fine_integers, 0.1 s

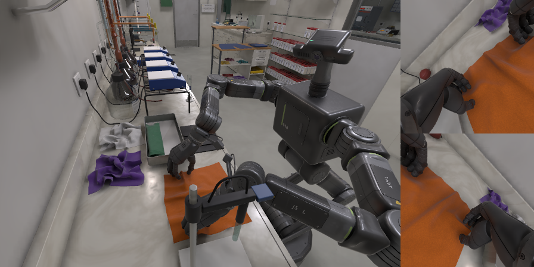R 596 70 16, 2 0 -100, 98 21 2, 28, tips 14 22 124, 21 63 126, 4 66 125, -12 65 122, -28 68 109. L 585 273 16, 3 -1 -100, -99 10 -3, 26, tips 15 -25 125, 21 -66 125, 4 -66 125, -13 -64 122, -28 -69 109. Base. Camera 675 561 547, -23 -79 -57, -96 26 2
59602,6952,1564,19621,24382,247,2753,1441,2221,12434,2076,6314,12588,387,6634,12544,-1230,6498,12193,-2771,6846,10921,58497,27272,1574,-21015,23168,-360,2603,1473,-2507,12459,2122,-6615,12532,384,-6607,12533,-1280,-6435,12202,-2801,-6871,10935,0,0,0

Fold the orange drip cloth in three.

59547,6880,1243,19586,24382,260,1751,1541,2721,12434,2076,5614,12588,387,6134,12544,-1230,5898,12193,-2771,6346,10921,58400,27294,1335,-21018,23161,-364,1707,1473,-3007,12459,2122,-6115,12532,384,-6107,12533,-1280,-5835,12202,-2701,-6271,10935,-2,-3,1
